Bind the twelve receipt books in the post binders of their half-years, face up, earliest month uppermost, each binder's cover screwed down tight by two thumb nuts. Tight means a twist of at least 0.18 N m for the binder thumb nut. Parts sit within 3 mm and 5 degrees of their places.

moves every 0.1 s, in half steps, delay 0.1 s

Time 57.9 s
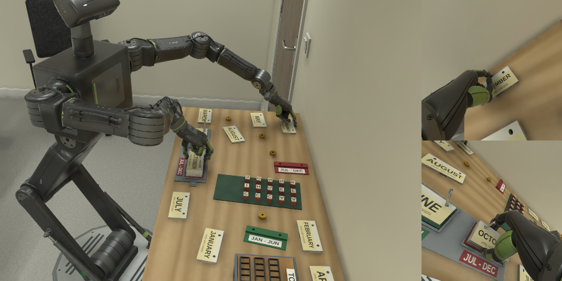C533 R491709538501600495600498494051t515513625i524580626m507579625r490542556l478542551e458638469 L579718617500600500400500499000t532422594i529390621m505459564r490463558l478463555e488644644

Rt500499500i500501500m500501500 L502464496
R496500498t500497500i500504500m500503500 L513446483
R496496498t500496500i500506500m500505500 L523442471
R498482496t500490500i500510500m500511500r500500503l501498502 L519474473i501500500
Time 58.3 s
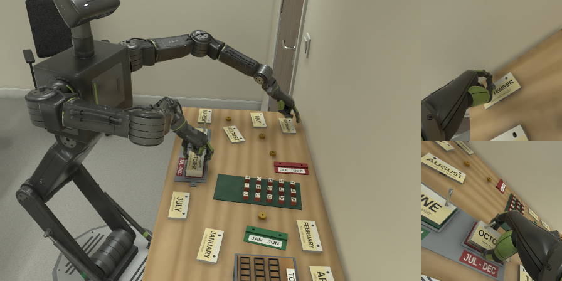C533 R490710538501600495600498494056t515511625i524582626m507582625r490542556l478542551e458638469 L582710615500600500400500499000t532422594i528390621m505459564r490463558l478463555e488642643

R498464494t500493500i500507500m500508500r500499504l500499503 L509510486
R495438484500502500500r500498507l501498506 L500518496
R490416468500506500500r500500504e482448465
R483418439502510500500r500500504l500500502e469448445 L496498498
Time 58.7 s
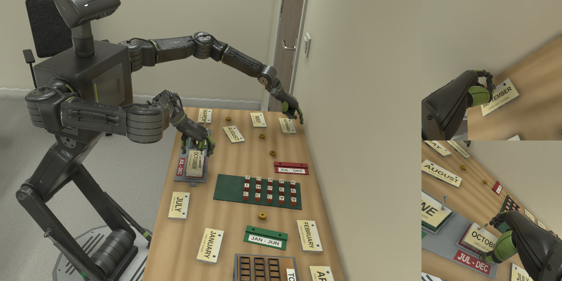C533 R490700536501600495600498492072t515503625i524590626m507590625r490541562l478540556e457634467 L584711612500600500400500499000t532422594i529390621m505459564r490463558l478463555e490642640

R476434413502514500500r500500502l500500502e454454422
R473454391502518502500r500500502
R470470381502520502500r500500502l501499502
R470480375502520500500r500499501
